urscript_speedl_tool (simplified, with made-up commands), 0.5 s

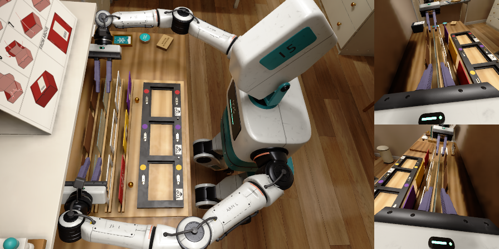R -230 882 622, 3 53 -84, -100 0 -4, 27. L -218 882 329, -3 53 85, 100 0 3, 26. Base. Camera 1018, 9 87 48, 99 -10 0

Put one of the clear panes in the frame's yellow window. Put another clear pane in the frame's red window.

right: speedl(in_tool([0.000, 0.000, 0.000, 0.00, 0.00, 0.00]), a=5)
right: rq_move(202)
left: speedl(in_tool([0.001, -0.002, 0.002, -0.01, 0.00, 0.00]), a=5)
left: rq_move(203)
set_base([0.000, 0.000, 0.000])
